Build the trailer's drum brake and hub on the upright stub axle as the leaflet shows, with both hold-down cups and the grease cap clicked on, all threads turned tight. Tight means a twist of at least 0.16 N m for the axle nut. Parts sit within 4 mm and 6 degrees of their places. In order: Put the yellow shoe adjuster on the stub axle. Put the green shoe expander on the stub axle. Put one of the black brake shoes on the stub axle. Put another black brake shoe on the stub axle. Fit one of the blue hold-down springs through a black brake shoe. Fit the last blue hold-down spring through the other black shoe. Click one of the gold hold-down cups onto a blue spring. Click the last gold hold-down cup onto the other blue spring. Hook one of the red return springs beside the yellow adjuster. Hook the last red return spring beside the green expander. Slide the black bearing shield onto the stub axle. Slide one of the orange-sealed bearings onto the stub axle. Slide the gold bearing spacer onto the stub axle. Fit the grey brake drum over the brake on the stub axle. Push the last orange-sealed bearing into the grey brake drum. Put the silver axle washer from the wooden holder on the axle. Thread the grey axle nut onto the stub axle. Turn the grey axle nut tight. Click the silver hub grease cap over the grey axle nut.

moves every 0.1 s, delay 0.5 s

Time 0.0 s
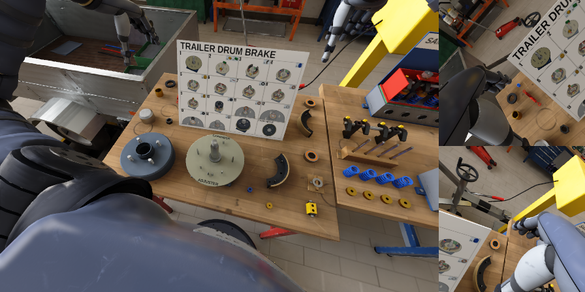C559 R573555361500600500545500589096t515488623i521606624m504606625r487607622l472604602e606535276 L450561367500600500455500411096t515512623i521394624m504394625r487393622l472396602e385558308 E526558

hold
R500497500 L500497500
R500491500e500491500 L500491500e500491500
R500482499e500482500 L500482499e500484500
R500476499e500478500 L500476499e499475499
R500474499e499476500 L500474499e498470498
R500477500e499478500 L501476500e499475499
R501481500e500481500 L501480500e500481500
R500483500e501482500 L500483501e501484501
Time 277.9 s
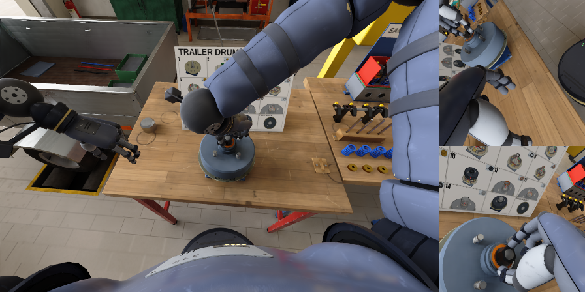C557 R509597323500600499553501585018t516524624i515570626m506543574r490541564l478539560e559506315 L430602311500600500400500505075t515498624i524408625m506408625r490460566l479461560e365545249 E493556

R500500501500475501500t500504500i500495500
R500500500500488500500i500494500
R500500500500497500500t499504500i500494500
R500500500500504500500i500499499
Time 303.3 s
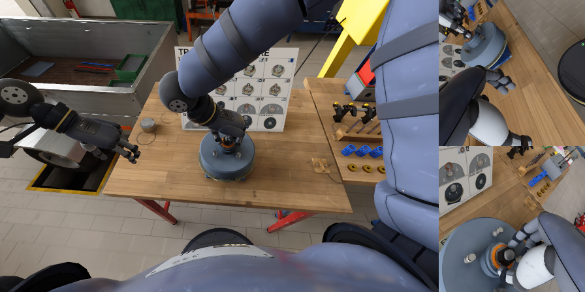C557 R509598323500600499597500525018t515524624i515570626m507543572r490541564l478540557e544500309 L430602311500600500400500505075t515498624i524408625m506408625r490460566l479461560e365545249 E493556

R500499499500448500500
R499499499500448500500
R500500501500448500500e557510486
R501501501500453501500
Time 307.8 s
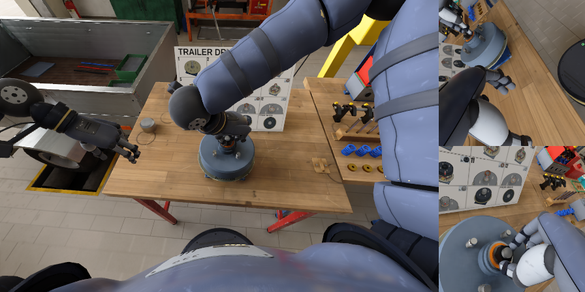C556 R510597322501600500580499561006t518533624i515562625m507545562r490543555l478542551e556510318 L430602311500600500400500505075t515498624i524408625m506408625r490460566l479461560e365545250 E493556

R498496504500500501500t502496500i500503500 L498512542500490500500t500501500
R499491503t501494500i500504500m500499504r500498504l500499503 L498514546500489500500e510497529
R503484502500498501500t500494500i500504500m500498507r500499503 L498514547501489500500
R509477503500496500500t498496500m500499509r500498507l501498506 L499513546501489500500
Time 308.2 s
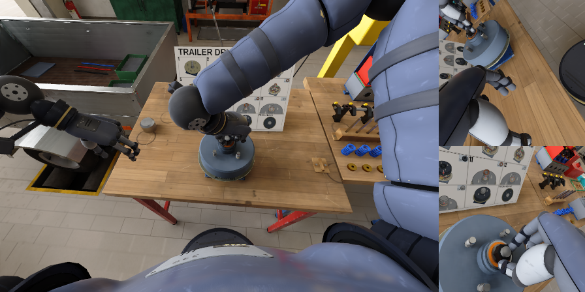C556 R510597322501600499580499560007t518532624i515564625m507545562r490543555l478542551e556510318 L430601313500600500400500502069t515495625i524410626m506410625r490460566l479461560e365545251 E493556

R522477509500494500500t498499500i499500500m500499507r500499504l500499503 L500514545501489500500
R535481515500492500500i500499500m499500505e547490488 L500514546501489500500
R543485519500491500500r500500502l500500502e555494485 L500515544500490501500
R545486520500491500500e558499482 L501515540501490501500
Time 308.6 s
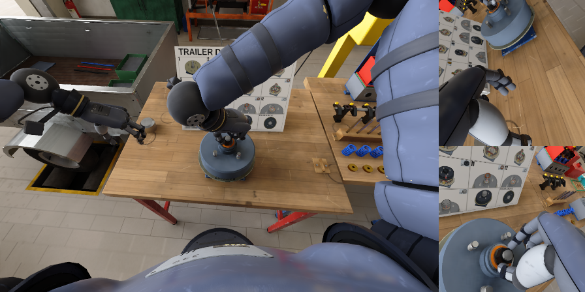C557 R509595323500600500580500560015t517527624i515568625m507545563r490543556l478542551e557509317 L430606330500600499401500486072t515497625i524410625m506410625r490460566l479461560e369544262 E493556

R545486519500491500500m500501501r500500502e558504478 L500514529501492500500
R543485517500491500500r500500502l500500502 L499512517501494500500
R541486515500491500500 L499508508501496500500
R540487515501492500500r500500502
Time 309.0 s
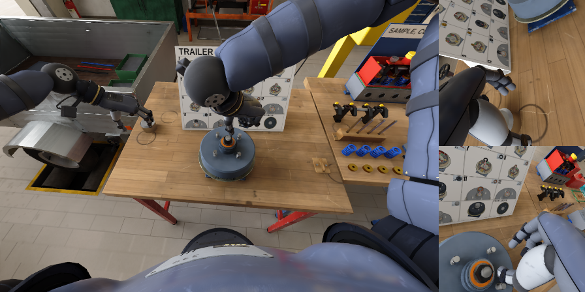C556 R518586327500600500575500566018t515523624i515571625m507543572r490541562l478540556e572505313 L429612351501600499405500470072t515497625i524410625m506410625r490460566l479461560e376546276 E493556

R532491512501493499500r500499501l501499501
R521495508500494499500
R510497504500496500500
R503499501
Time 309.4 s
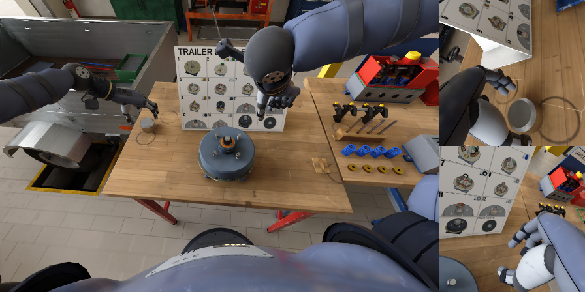C557 R538580335500600499565501576018t515524624i515571626m506543574r490541564l478540558e597506303 L429618364500600499409500459072t515497625i524410625m506410625r490460566l479461560e382550284 E493556

R500500500
hold
hold
hold
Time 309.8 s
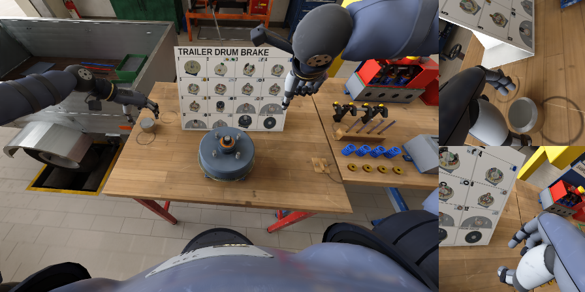C557 R551576340500600500556500583019t515524624i515571626m506544574r490540566l479539560e612512294 L429619365500600500409500458072t515497625i524410625m506410625r490460566l479461560e382550285 E493556

hold
R500500501
Re498496499
hold
hold
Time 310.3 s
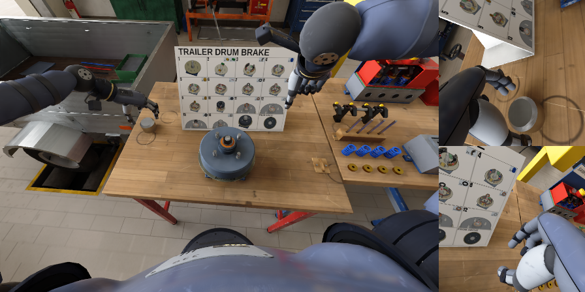C557 R553576341500600500555500584019t515524624i515571626m506544574r490540566l479539560e614513293 L429619365500600500409500458072t515497625i524410625m506410625r490460566l479461560e382550285 E493556

hold
L500505500
L500511500
L500513500
L500513500t500497500i500505500m500504500
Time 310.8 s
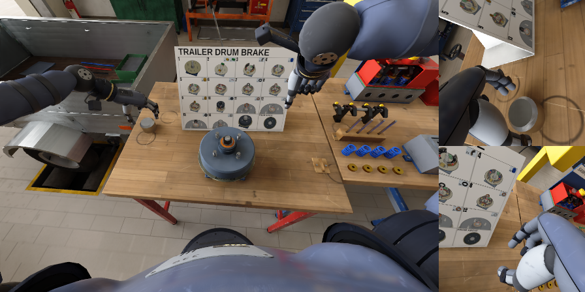C557 R553576341500600500555500584019t515524624i515571626m506544574r490540566l479539560e614512293 L429619365500600500409500458072t515497625i524410625m506410625r490460566l479461560e382550285 E493556

L500511500t500496500m500505500e502503503
L500508500i500505500m500505500
L500504500t500496500i500505500m500505500
Lt500496500i500505500m500505500
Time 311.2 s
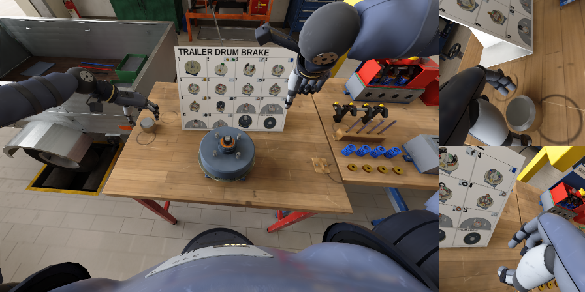C557 R553576341500600500555500584019t515524624i515571626m506544574r490540566l479539560e614512293 L429621365500600500409500458072t515497625i524410625m506410625r490460566l479461560e383551285 E493556

Li500505500m500505500
Lt500496500i500505500m500505500
Lt500496500i500505500m500505500
Lt500496500i500505500m500505500
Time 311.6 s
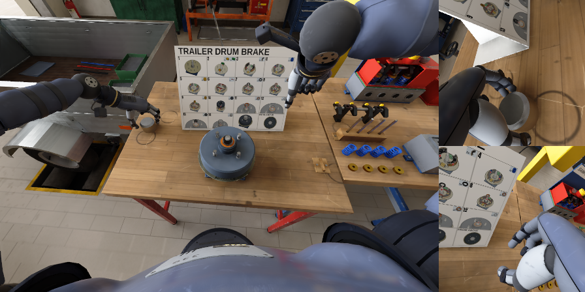C557 R553575341500600500555500584019t515524624i515571626m506544574r490540566l479539560e614512292 L429626365500600500409500458065t515494625i524414625m506414625r490460566l479461560e383553286 E493556

Lt500493500i499503500m500503499
Lt502476496i499510498m500510497r500499498l501499498
Lt503460490i498517496m499517494r500500497
L500495500t504457488i498520496m499520494l501500497
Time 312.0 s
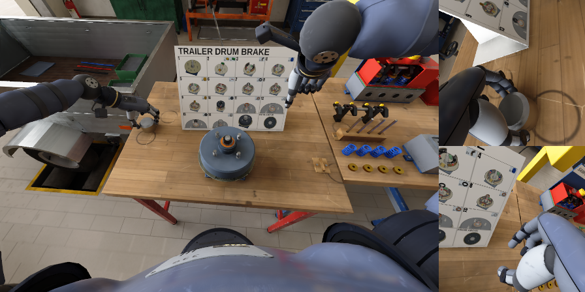C557 R553575341500600500555500584019t515524624i515571626m506544574r490540566l479539560e614512293 L429626365500600500409500458055t515490625i524421625m506420625r490460566l479461560e383553286 E493556

L501490499500499500500t504457487i498523495m499523493r500500497l500500497
L506484497500496500500r500500497
L512479493500493500500r500500497l500500498
L523475487500491501500t503457486r500500497l501499498
L533473482499490501500e498468494
L539474479499490500500r500499497l500499498
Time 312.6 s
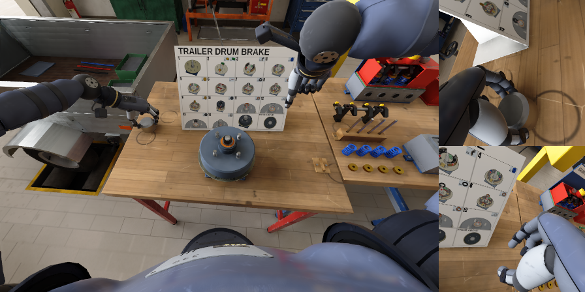C557 R553575341500600500555500584019t515524624i515571626m506544574r490540566l479539560e614512292 L429625364500600500409500458050t515487624i524422625m506422625r490460564l479461558e383553286 E493556

L541475478499490500500
L542477477499489501500l500500498
L542477478499489500500e512470504
L542477478499489500500r500499499l500499499e514473505
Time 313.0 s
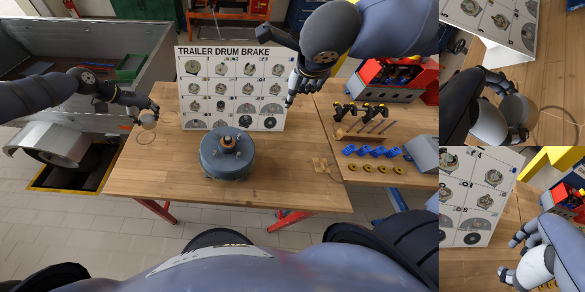C557 R553575341500600500555500584019t515524624i515571626m506544574r490540566l479539560e614512292 L435617361500600500414500449048t515487625i524423625m506423625r490460560l479460555e381546283 E493556

L542478478499489500500e519471508
L543479478500489500500
L544480478500489499500r499499499l500499499
L545481479500489499500
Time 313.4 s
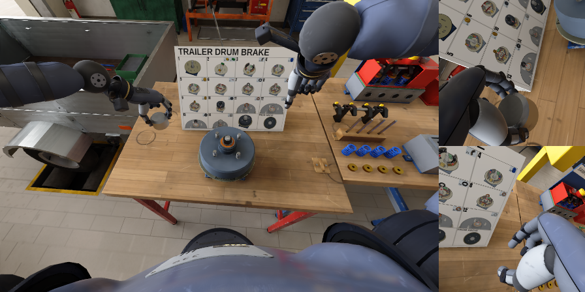C557 R553576341500600500555500584019t515524624i515571626m506544574r490540566l479539560e614512293 L452606352498600499423498436048t515486624i524423625m506423625r490459558l479459553e383531282 E493556

L544482479500488499500e534477513
R500500500 L545483478500488499500e539477513
L546485478500489499500e542479513
L545488479500489499500
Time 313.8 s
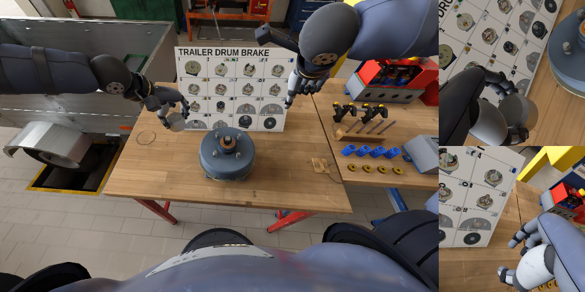C557 R553576341500600500555500584019t515524624i515571626m506544574r490540566l479539560e614512293 L471597342498600499434498425049t515487624i524423625m506422625r490459557l478459552e391519285 E493556

L541493481500489500500
L530501487500490500500
L517507492500492499500
L507506496500495499500
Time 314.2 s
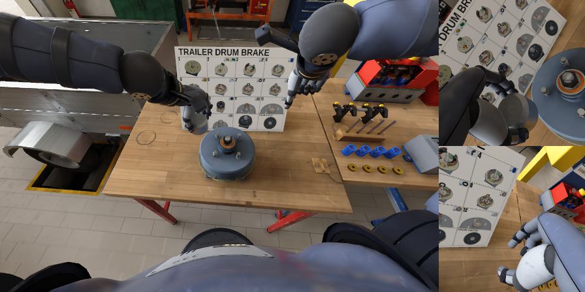C557 R553576341500600500555500584019t515524624i515571626m506544574r490540566l479539560e614512293 L490589332499600499448499415049t515487624i524423625m506422625r490458556l478458551e406508291 E493556

L501502499
hold
hold
L501501500501500500500t504450482i497526493m500526491r500499500
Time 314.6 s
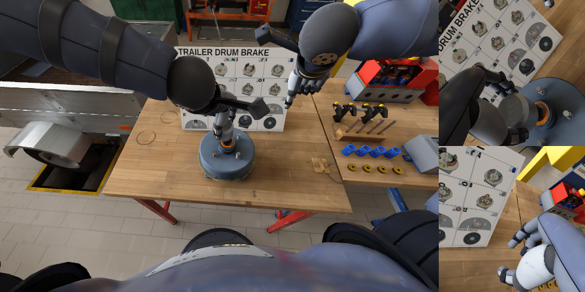C556 R552576341500600500555500584019t515524624i515571626m506544574r490540566l479539560e613512293 L507586324499600500462499408049t515487624i524423625m506422625r490458556l478458551e424503296 E493556

L502502501t507440471i496533489m500532487
L502504501t507438469i496534489m499533486
L501506500t509436466i496537487m498536484
L500508500
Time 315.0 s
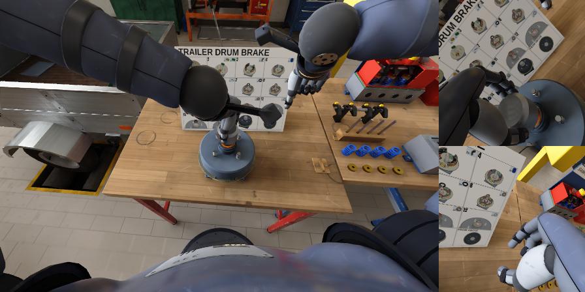C557 R553576341500600500555500584019t515524624i515571626m506544574r490540566l479539560e614512293 L509587323500600500466500406049t515487624i524423625m506422625r490458556l478458551e428503297 E493556

L500510500t509435465m502535485e504503503
L500513499t507433465m501532486e506504504
L500516499
L500517500
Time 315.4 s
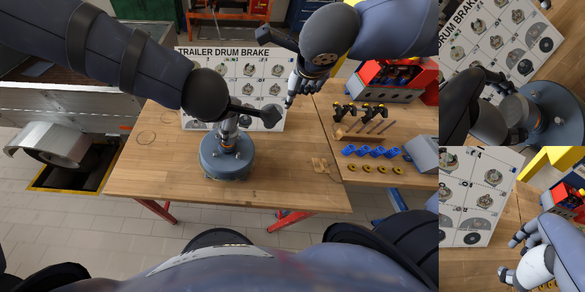C557 R553576341500600500555500584019t515524624i515571626m506544574r490540566l479539560e614512293 L510588324500600501466501406049t514487624i523424625m507422625r490457556l478458551e429503298 E493556

L499517500t507431465i501532489m496531487
L499521499499500501500t509430465i501531488m496530486
L499524500e503518510
L498521501e501517509
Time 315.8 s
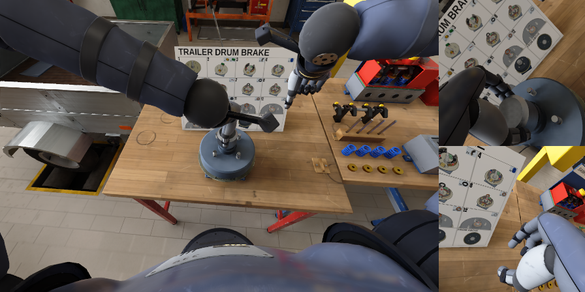C557 R553576341500600500555500584019t515524624i515571626m506544574r490540566l479539560e614512293 L510593324500600501466501406048t517489625i517426625m505426625r490457556l478458551e430505300 E493556

L497516500
hold
hold
hold
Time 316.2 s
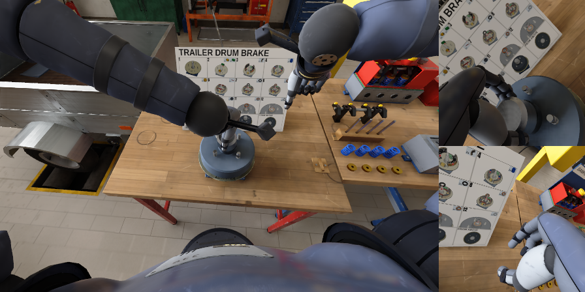C556 R553576341500600500555500584019t515524624i515571626m506544574r490540566l479539560e614513294 L511597325501600503466503406048t513492624i519430624m504428624r490457556l478458551e432509303 E493556

hold
L497510500t510432469i499527490m495528489
L497506500t509437476i500524493m495525491r500499499
L497502500t507443482i500520495m495522493r500499498l500500499
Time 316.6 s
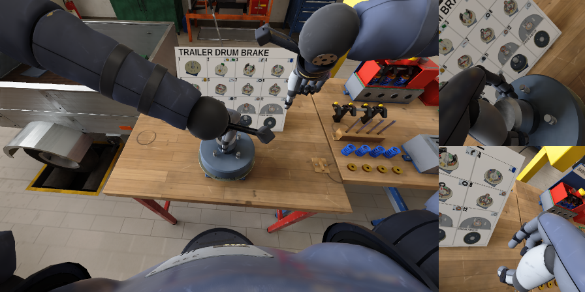C556 R553576341500600500555500584019t515524624i515571626m506544574r490540566l479539560e614512294 L511599325501600503466503406048t512493624i521431624m510428623r490457556l478458551e431511304 E493556

L497500500t506451487i500517496m496519494l500499498
L498499501t504461492i499514496m498516495r500499498
L498499501t503472496i499510498m500514496r500499498
L499498500t501482498i499506498m500510497
L500497500t501485499i499504499m500509498r499500500l500501501
